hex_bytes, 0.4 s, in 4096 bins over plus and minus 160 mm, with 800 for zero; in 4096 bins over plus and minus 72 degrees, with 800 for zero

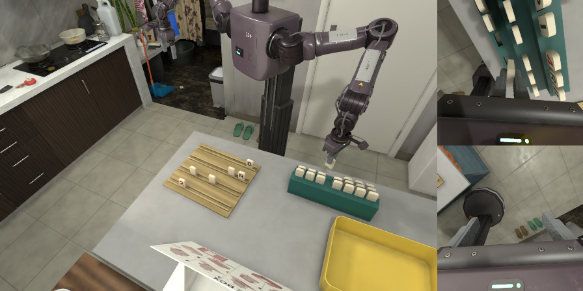R -300 553 1316, 0 100 0, -55 0 84, 110. L 415 789 705, -1 100 0, -81 -1 -58, 11. Base. Camera 943, -5 69 72, 100 6 0

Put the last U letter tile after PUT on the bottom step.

7FA7F87FC8008008000009B8683B048007FB580FFF800800800
